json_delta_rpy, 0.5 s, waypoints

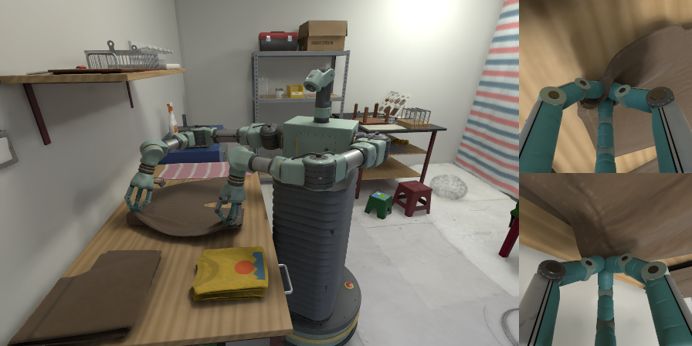R 513 -607 850, 46 -10 -88, 62 75 23, 0, tips 0 -9 144, 6 3 142, -6 4 142. L 420 -221 847, 22 -14 -97, 66 -70 25, 3, tips 0 9 143, 10 -4 142, -7 -4 142. Base. Camera 1068 259 1379, -81 -43 -39, -46 89 -1

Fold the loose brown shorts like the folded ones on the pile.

{"right": {"position": {"x": -20.9, "y": -8.2, "z": 20.8}, "rotation": {"roll": -2.5, "pitch": -13.3, "yaw": 0.2}, "grip": 0.09, "thumb": {"thumb_x": 0.0, "thumb_y": 18.8, "thumb_z": -11.9}, "index": {"index_x": -21.7, "index_y": -12.0, "index_z": -17.2}, "middle": {"middle_x": 21.6, "middle_y": -12.9, "middle_z": -17.1}}, "left": {"position": {"x": -15.1, "y": -11.1, "z": 39.2}, "rotation": {"roll": -4.8, "pitch": -7.9, "yaw": 0.3}, "grip": 0.07, "thumb": {"thumb_x": 0.0, "thumb_y": -16.9, "thumb_z": -10.8}, "index": {"index_x": -23.9, "index_y": 11.8, "index_z": -17.0}, "middle": {"middle_x": 21.6, "middle_y": 12.3, "middle_z": -17.0}}, "base": {"forward": 0.0, "left": 0.1, "turn_left": 0.0}}
